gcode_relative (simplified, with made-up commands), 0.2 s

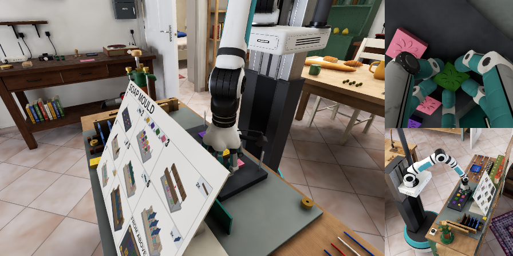R 497 343 48, 0 1 -100, 95 -32 -1, 31, tips 0 -23 146, 24 -8 147, 14 20 146, -14 19 146, -23 -7 146. Base. Camera 782 674 441, -43 -74 -52, -86 50 0

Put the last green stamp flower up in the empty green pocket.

G91 G1 X-0.1 Y0.5 Z-1.1 A0.0 B0.0 C0.0 S17.5
M100 (thumb) 0.0 -9.0 4.5
M100 (index) 14.5 -5.1 7.1
M100 (middle) 8.5 10.2 6.9
M100 (ring) -8.3 6.1 4.9
M100 (little) -12.0 1.7 5.8
